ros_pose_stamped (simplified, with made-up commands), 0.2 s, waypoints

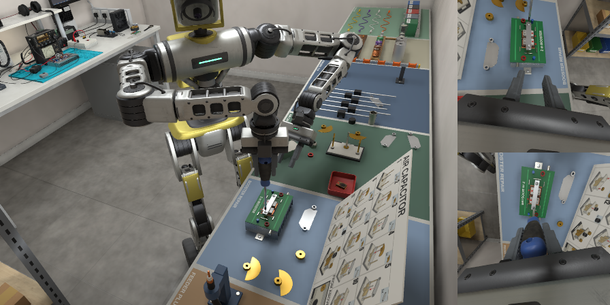R 467 10 219, 0 0 -100, 45 90 0, 33. L 345 143 112, 36 -61 -71, -86 -52 1, 34. Base. Camera 1045 -276 772, -76 25 -60, 37 93 -7
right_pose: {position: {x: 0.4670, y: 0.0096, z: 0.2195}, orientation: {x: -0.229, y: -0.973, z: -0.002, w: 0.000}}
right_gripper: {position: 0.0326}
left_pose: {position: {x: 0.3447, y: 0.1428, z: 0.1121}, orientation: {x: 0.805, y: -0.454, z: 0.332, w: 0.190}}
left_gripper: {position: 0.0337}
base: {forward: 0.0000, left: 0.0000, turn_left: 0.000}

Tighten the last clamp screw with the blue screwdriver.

right_pose: {position: {x: 0.4673, y: 0.0105, z: 0.2185}, orientation: {x: 0.005, y: -1.000, z: -0.002, w: 0.000}}
right_gripper: {position: 0.0228}
left_pose: {position: {x: 0.3451, y: 0.1431, z: 0.1121}, orientation: {x: 0.805, y: -0.454, z: 0.332, w: 0.190}}
